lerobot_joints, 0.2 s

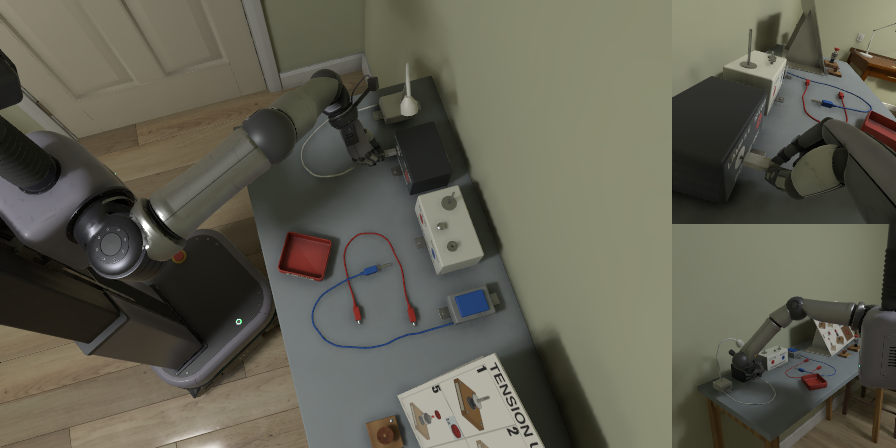R joints 102 9 27 66 99 81 12, 571 -241 42, 43 -38 -82, -67 -75 0, 0, tips 12 31 103, 14 45 105, 5 37 59, -8 34 52. Torso joints 741. Base. Camera 166 -579 1154, 19 25 -95, 71 -70 -4
{"j1.pos": 102.4, "j2.pos": 8.7, "j3.pos": 27.1, "j4.pos": 66.4, "j5.pos": 99.0, "j6.pos": 81.1, "j7.pos": 12.4, "grip.pos": 0, "thumb_x.pos": 11.7, "thumb_y.pos": 31.4, "thumb_z.pos": 103.5, "index_x.pos": 14.0, "index_y.pos": 45.1, "index_z.pos": 104.7, "middle_x.pos": 5.2, "middle_y.pos": 36.6, "middle_z.pos": 58.9, "ring_x.pos": -8.3, "ring_y.pos": 33.7, "ring_z.pos": 52.3, "t1.pos": 740.7, "forward.pos": 0.0, "left.pos": 0.0, "turn_left.pos": 0.0}

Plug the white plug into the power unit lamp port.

{"j1.pos": 101.7, "j2.pos": 8.6, "j3.pos": 27.2, "j4.pos": 64.3, "j5.pos": 99.1, "j6.pos": 81.2, "j7.pos": 11.0, "grip.pos": 1, "thumb_x.pos": 13.7, "thumb_y.pos": 44.4, "thumb_z.pos": 99.5, "index_x.pos": 16.0, "index_y.pos": 32.1, "index_z.pos": 99.7, "middle_x.pos": 5.1, "middle_y.pos": 36.6, "middle_z.pos": 56.5, "ring_x.pos": -8.3, "ring_y.pos": 33.8, "ring_z.pos": 50.7, "t1.pos": 740.8, "forward.pos": 0.2, "left.pos": -0.1, "turn_left.pos": 0.0}
